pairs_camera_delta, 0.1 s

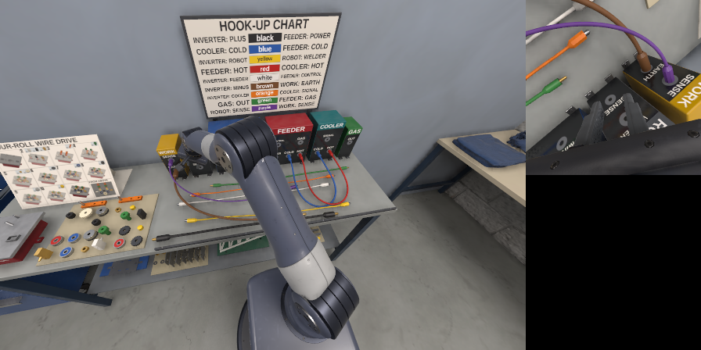R -311 -48 786, -36 33 87, -92 -30 -27, 30. Base. Head -8 48. Camera 718, 0 -67 -74

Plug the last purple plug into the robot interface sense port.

position x=+40 y=+2 z=+0 rotation rx=-1.0 ry=+7.0 rz=+3.1 | base forward=+0 left=+0 turn_left=+0.0
